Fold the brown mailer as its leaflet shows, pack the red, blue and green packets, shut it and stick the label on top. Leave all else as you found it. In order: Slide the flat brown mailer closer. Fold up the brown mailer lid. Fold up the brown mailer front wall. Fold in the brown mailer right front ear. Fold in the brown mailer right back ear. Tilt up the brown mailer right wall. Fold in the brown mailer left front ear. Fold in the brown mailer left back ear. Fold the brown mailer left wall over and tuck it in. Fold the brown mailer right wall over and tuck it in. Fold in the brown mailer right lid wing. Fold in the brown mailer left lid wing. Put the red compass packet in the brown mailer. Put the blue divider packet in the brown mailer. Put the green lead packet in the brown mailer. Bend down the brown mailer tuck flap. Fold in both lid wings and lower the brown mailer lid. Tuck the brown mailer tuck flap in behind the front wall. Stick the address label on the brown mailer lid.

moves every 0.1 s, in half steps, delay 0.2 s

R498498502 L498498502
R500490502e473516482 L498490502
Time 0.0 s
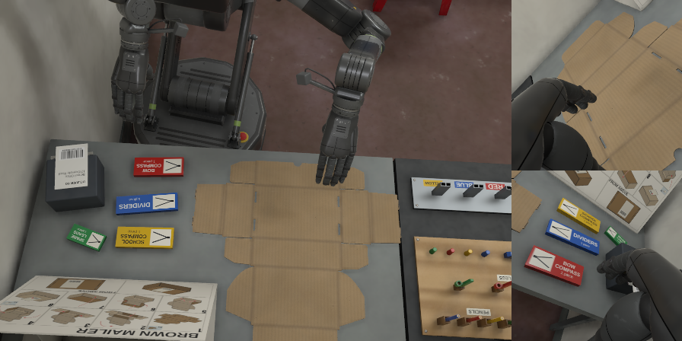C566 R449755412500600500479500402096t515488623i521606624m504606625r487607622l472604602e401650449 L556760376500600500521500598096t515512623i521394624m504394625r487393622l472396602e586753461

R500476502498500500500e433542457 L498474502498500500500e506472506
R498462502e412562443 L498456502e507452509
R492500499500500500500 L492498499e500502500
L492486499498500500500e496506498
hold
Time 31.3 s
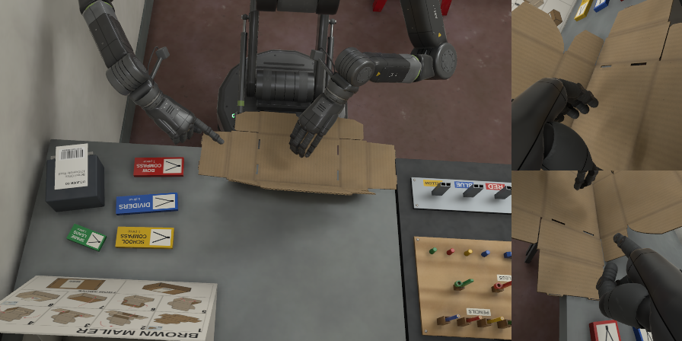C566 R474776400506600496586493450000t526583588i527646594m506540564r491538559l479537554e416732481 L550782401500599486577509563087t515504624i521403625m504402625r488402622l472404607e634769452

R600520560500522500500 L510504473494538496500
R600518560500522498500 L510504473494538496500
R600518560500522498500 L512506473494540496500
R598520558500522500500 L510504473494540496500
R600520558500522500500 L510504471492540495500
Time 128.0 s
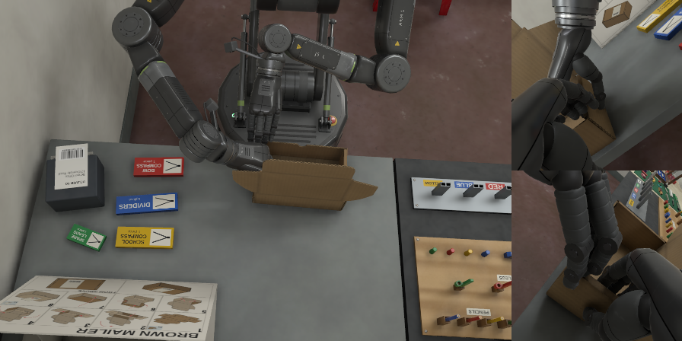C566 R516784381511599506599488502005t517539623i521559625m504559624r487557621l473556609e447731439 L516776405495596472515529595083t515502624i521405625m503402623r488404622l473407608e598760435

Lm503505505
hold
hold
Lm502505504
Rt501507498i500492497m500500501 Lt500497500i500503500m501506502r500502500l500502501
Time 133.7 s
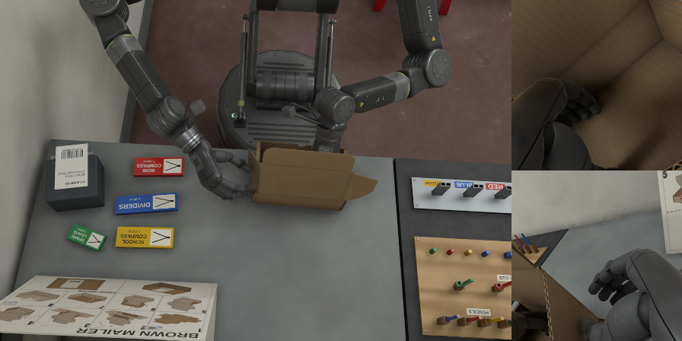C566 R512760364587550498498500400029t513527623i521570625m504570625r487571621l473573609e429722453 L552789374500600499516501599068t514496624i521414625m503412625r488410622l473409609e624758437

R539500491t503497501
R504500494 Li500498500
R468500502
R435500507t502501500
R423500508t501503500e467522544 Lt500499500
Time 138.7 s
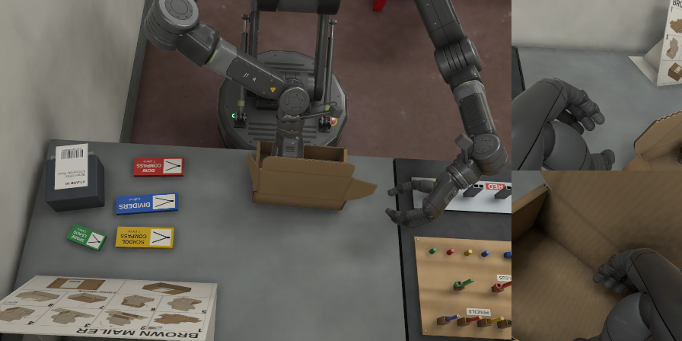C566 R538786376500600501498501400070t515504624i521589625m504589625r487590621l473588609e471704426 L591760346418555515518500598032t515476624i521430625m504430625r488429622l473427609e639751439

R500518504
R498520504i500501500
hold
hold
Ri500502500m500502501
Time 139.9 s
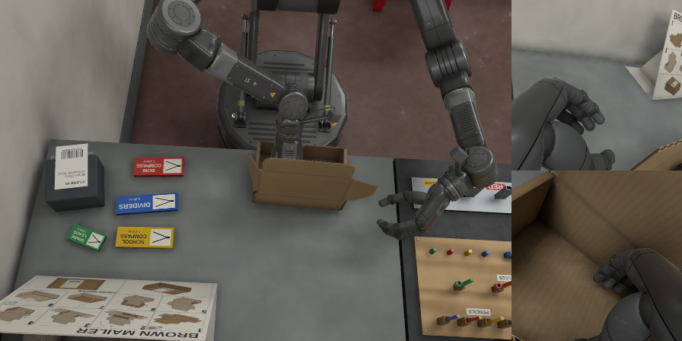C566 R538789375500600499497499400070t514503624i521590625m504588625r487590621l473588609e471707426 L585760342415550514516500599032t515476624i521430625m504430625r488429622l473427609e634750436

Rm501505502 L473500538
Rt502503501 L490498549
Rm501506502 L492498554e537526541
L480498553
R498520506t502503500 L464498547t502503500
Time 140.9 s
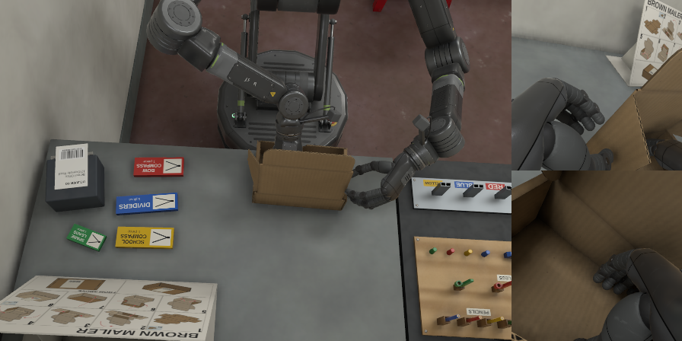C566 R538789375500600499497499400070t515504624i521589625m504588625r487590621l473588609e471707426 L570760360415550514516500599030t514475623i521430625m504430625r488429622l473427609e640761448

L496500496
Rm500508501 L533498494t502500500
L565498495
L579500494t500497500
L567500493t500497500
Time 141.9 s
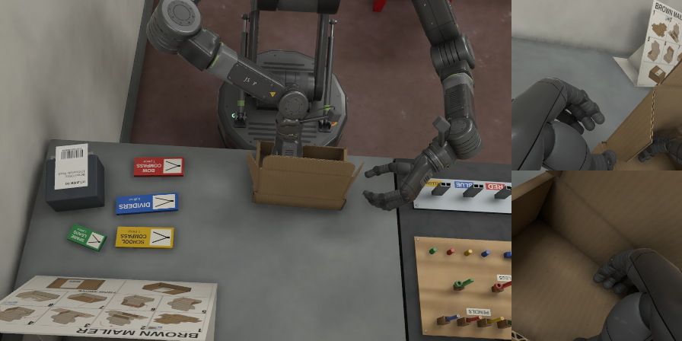C566 R538789375500600499497499400069t515505625i521589625m504589625r487590621l473589609e471707426 L580760359415550514516500599033t516477625i521429625m504430625r488429622l473427609e643760449

hold
hold
Rm500508501 L498500498
Rt503502500
Rm500509501 L498500498
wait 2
R500514504t503500500i500502500m501511501r500502500l500504499 L520498504499500492500t500502500i500499500m500499500r500499500l500498500
R500504504 L543496511497498486500
R500486502e502484500 L562488523489496481500
R500462502t500499500 L566482535481496483500m500499500
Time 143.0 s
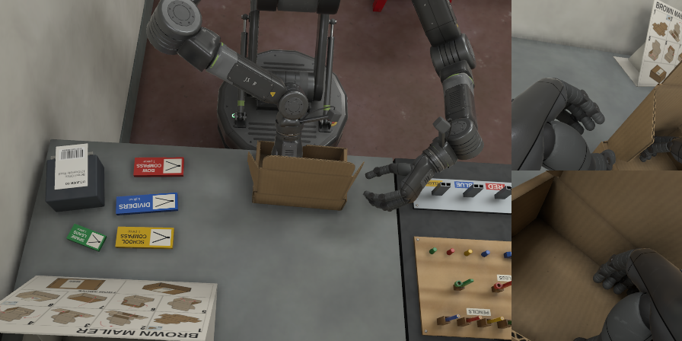C566 R538789375500600499497499400070t515505624i521589625m504589625r487590621l473589609e471707426 L582760359416552514516500599033t515477625i521429625m504429625r488429622l473427609e644760449

R500430504t498498500m500501500 L557472544471494490500
R497412512m499495500 L542466549464494497500
R488412527500502500500m499492499e481444515 L534466549462494501500
R475424544500504500500 L531470544466494501500
R459446563500508500500 L520480530478496502500
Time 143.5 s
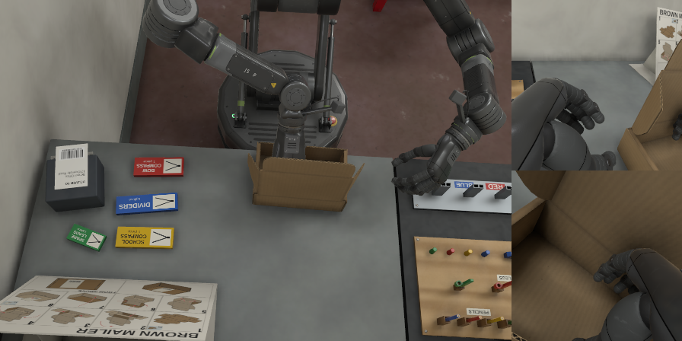C566 R539777376500600500498500400076t516503624i521591625m505598626r487591621l473593608e469699427 L597756367422562498512518598035t515478625i521428625m504428625r488428622l473425609e657759462

R440468574500510500500 L509490517488498501500
R415484560m500499500e425480540 L502496506
R397492536e412488551
R388494522e405498561 L498498502500500500500
R385496513e405504567 L498498502
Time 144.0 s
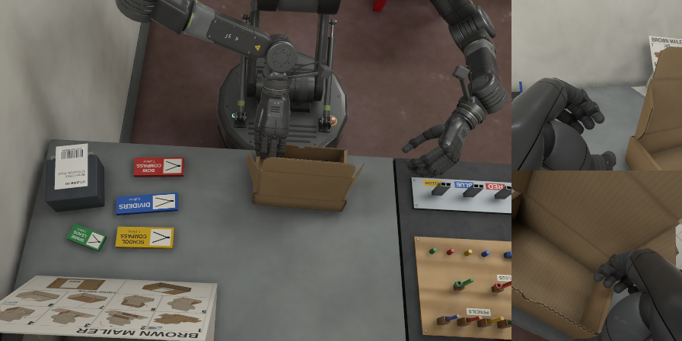C566 R526765391500600499492499400073t516503624i521591625m504592625r487591621l473593608e455689435 L602751373422560484508536593035t515478625i521428625m504428625r488428622l473425609e660762473

R386498501502498500500e416510572
R386502489500496500500e422514574
R387504481500494500500 Le504494500
R385504479500492500500
R385500477500492500500
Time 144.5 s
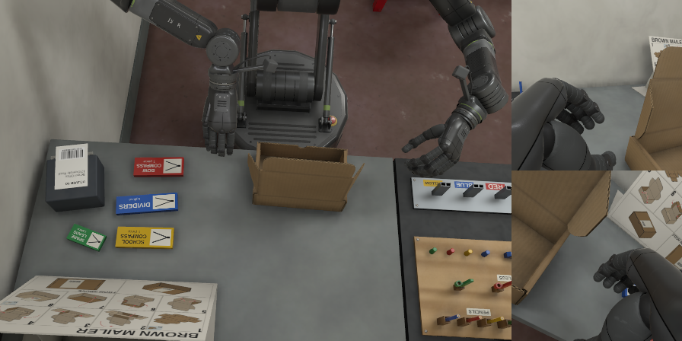C566 R496764392500600500493500400073t516503624i521591625m504591625r487591621l473593608e431690453 L602751373422560484508536593035t515478625i521428625m504428625r488428622l473425609e660762473

R385504479500494502500e453534565
R391504480500494502500e466538556
R399512480500494500500e475528542
R427528486e488516521
R458548495
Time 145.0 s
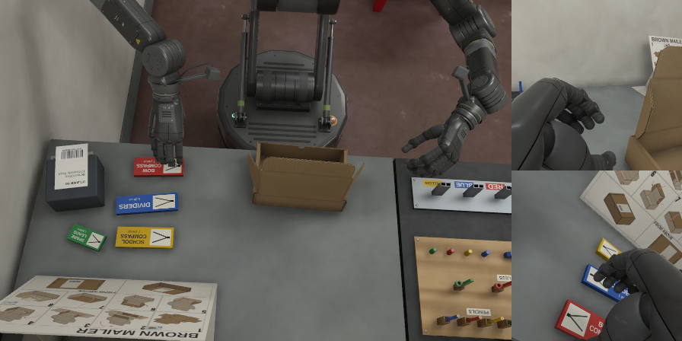C566 R467766386500600500499500400073t516503624i521591625m504591625r487591621l473593608e418698470 L602752373422560484508536593035t515478625i521428625m504428625r488428622l473425609e661761473

R484546499500498502500
R496532500
R502514502
hold
hold
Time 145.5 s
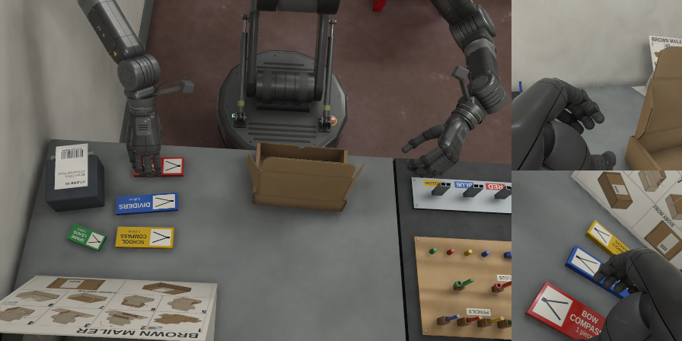C566 R456775384500600500502500400073t516503624i521591625m504591625r487592621l473593608e417702472 L602751373422560484508536593035t515478625i521428625m504428625r488428622l473425609e661761473

hold
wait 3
R500496504 L502496504
hold
hold
hold
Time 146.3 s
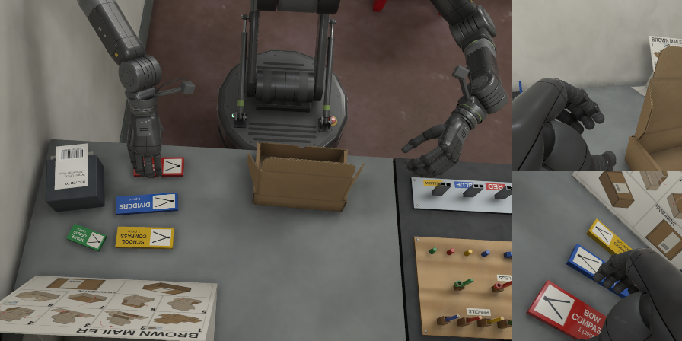C566 R456776384500600500502500400073t516503624i521591625m504591625r487592621l473593608e416702472 L602751373422560484508536593035t515478625i521428625m504428625r488428622l473425609e661761473

R500516500
R498534502
R498552502
R498558500498502500500e503532490
R500548502
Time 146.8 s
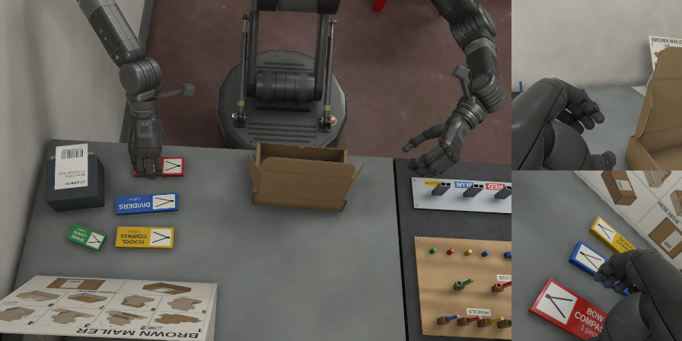C566 R456779384500600500502500400073t516503624i521591625m504591625r487592621l473593608e417703472 L602751373422560484508536593035t515478625i521428625m504428625r488428622l473425609e661761473

R500530504
R502512502
hold
hold
hold
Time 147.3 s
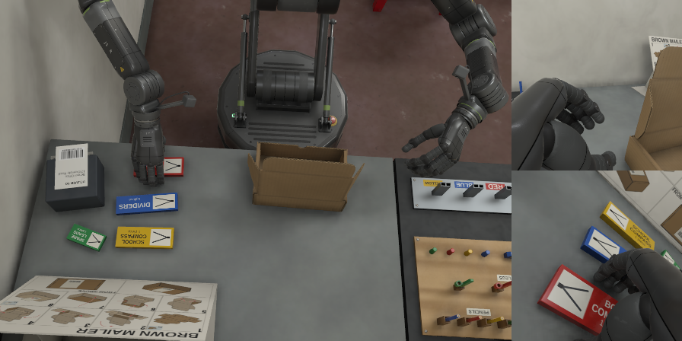C566 R456790384500600500501500400073t516503624i521591625m504591625r487592621l473593608e417708470 L602751373422560484508536593035t515478625i521428625m504428625r488428622l473425609e661761473

Rt499506500i500495500m500494500r500494500l500492501
Rt499511500i500489500m500489500r500488500l500486501
Rt500512500i500488500m500488500r500488500l500486501
Rt500511500i500488500m500488500r500488500l500495500
Rt500510500i500495500m500495500r500495500l500496500
Rt500503500i500495500m500495500r500495500
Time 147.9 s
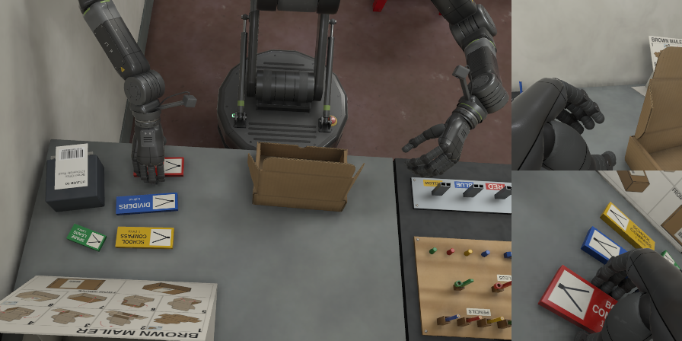C566 R456790384500600500501500400055t515511624i521582625m504582625r487581621l473580609e417708469 L602751373422560484508536593035t515478625i521428625m504428625r488428622l473425609e661761473

Rt500502500i500499500m501500500r501500500l500496500
Rt500507499i500496499m500499499r500499500
Rt501513498i500494499m500498499r500499500
Rt501514498i500493499m500497499
R500494502t501515498i500491499m500495500r500498500l500497500
R500488500m500494500
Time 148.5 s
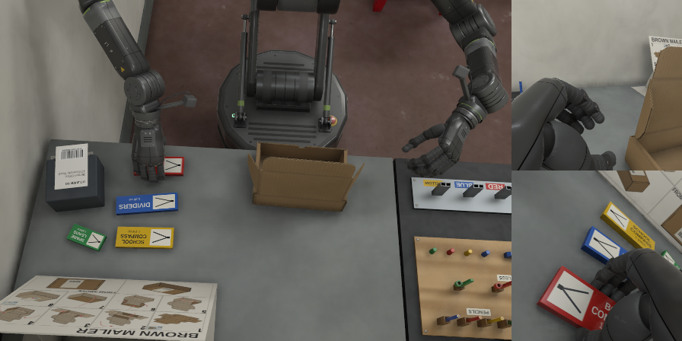C566 R456790384500600500501500400046t515516624i521576625m504577625r487576622l473574609e417708469 L602751373422560484508536593035t515478625i521428625m504428625r488428622l473425609e661761473

R500470500t500514498m500494499
R500448502r500497499
R500436502
R500438502
R500454502
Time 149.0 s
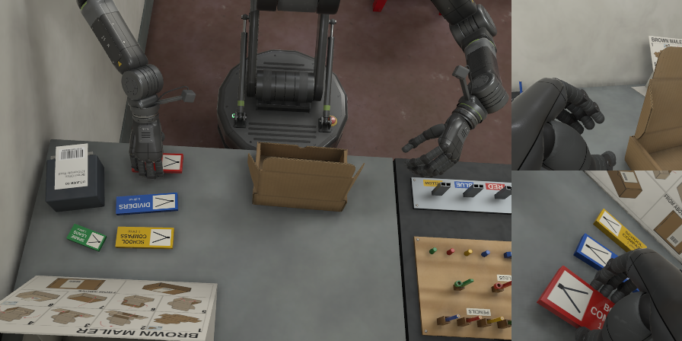C566 R455784384500600500501500400045t515516624i521576625m504575625r487575622l473572609e417707471 L602751373422560484508536593035t515478625i521428625m504428625r488428622l473425609e661761473

R500474500
hold
Rt501514498i499490499m500498500
hold
hold
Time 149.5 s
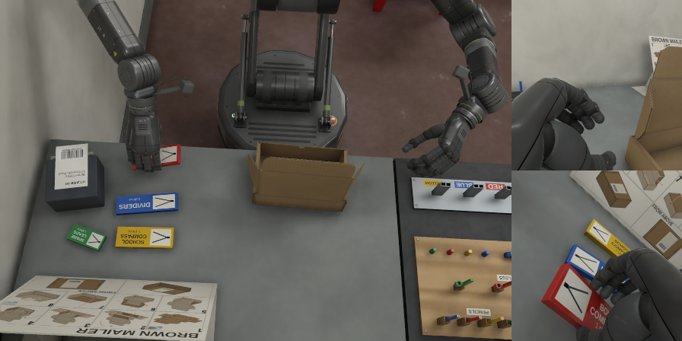C566 R455775384500600500501500400043t515517624i521576626m504573625r487573621l473571609e416704473 L602751373422560484508536593035t515478625i521428625m504428625r488428622l473425609e661761473

R520484506
R543470509500502500500
R569454513500504500500e514476475
R589448517500506500500
R603458518500506500500
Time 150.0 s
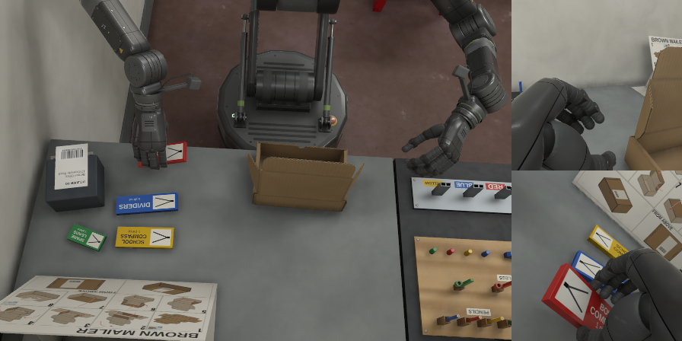C566 R461771385500600500500500400043t515517624i521577626m504574625r487573621l473571609e416703473 L602751373422560484508536593035t515478625i521428625m504428625r488428622l473425609e661761473

R607478518500506500500
R609496516500506500500e547480429
R613502517500506498500
R613504515500506500500
R616504511502506500500
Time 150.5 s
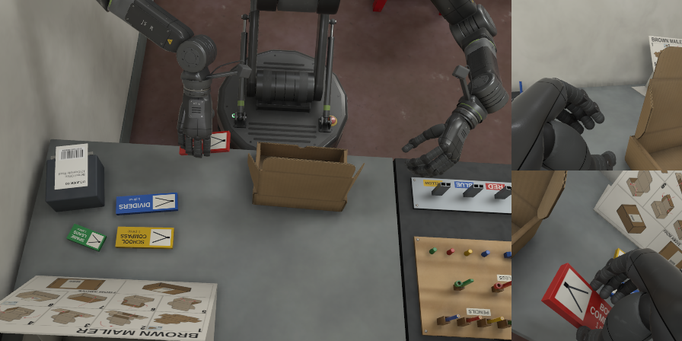C566 R488765389500600499494499400043t515517624i521577626m504574625r487573621l473571609e424698459 L602751373422560484508536593035t515478625i521428625m504428625r488428622l473425609e661761473

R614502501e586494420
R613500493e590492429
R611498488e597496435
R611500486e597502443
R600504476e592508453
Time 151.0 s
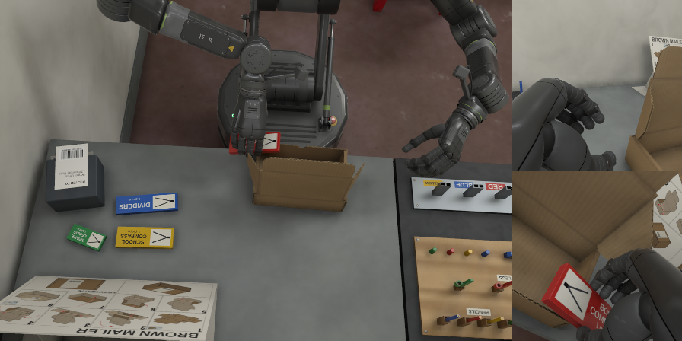C566 R519766389500600500491500400043t515517624i521577626m504574625r487573621l473571609e445696439 L602751373422560484508536593035t515478625i521428625m504428625r488428622l473425609e661761473

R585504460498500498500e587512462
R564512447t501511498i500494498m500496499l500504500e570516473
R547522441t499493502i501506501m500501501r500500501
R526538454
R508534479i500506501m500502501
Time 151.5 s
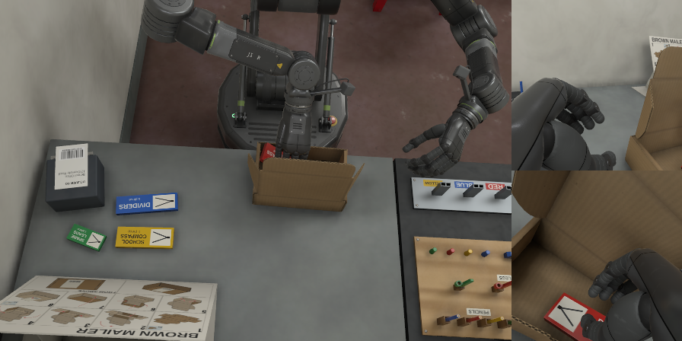C566 R542768380500600500491500400022t516531622i521566624m504571624r487573621l473573609e469698427 L602751373422560484508536593035t515478625i521428625m504428625r488428622l473425609e661761473

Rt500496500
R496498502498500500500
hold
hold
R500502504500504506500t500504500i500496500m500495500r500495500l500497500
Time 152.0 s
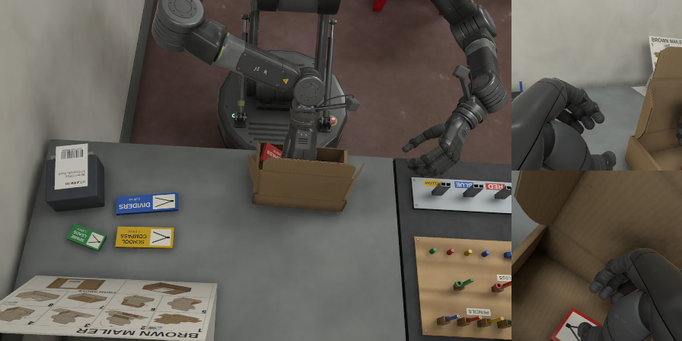C566 R544774375500600500491500400037t515521624i521573625m504573626r487573622l473575609e474703426 L602751373422560484508536593035t515478625i521428625m504428625r488428622l473425609e661761473

R502506506501508516500t500510500i500491500m500490500r500490500l500491500
R503512510502512524500t500512500i500488500m500488500r500489500l500489500
R503514512502516530500t500503500i500499500m500499500r500495500l500493500
R503518514501518534500t501507498i500496499m500498499r500496500l500495500
R503518512501518536500t500502500i500497500m500498500
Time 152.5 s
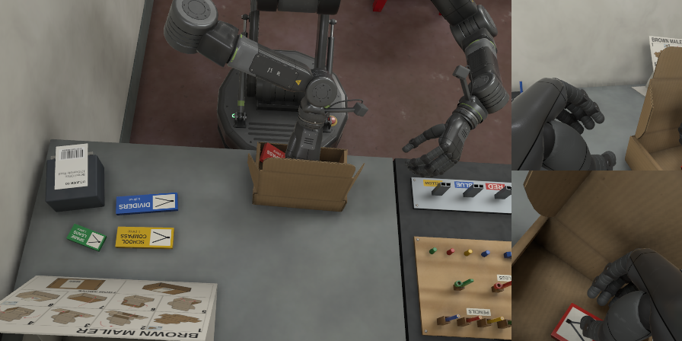C566 R544776376488599501484499401018t515530624i521563625m504563626r487563622l472566609e480703424 L602751373422560484508536593035t515478625i521428625m504428625r488428622l473425609e661761473

R503520512501516534500t500502500i500497500m500497500e572538499
R501520510502514530500t500505499i500496499m500497499e558550502
R499522508500510520500t500499501i501500500m500499500e540546503
R498520504t500503499i500498499m500498499e520534502
R498514504500502502500t500498501i500500501m500500501e506524500
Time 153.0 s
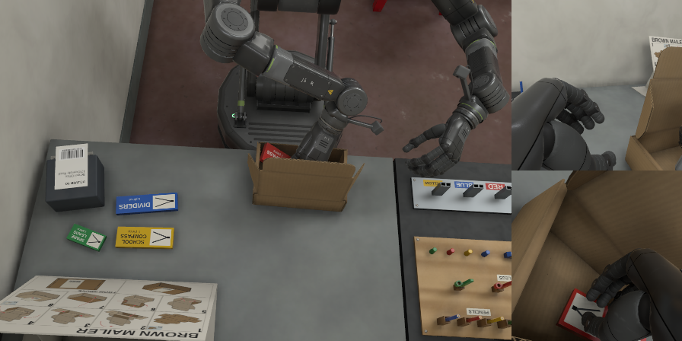C566 R544781379462592506472495404013t515533624i521561625m504561625r487561622l472563609e498709424 L602751373422560484508536593035t515478625i521428625m504428625r488428622l473425609e661761473

R498506502t500503499i500499500m500499500e504518500
Rt500498501i500501501m500500501e502512500
Rm500501500
hold
hold
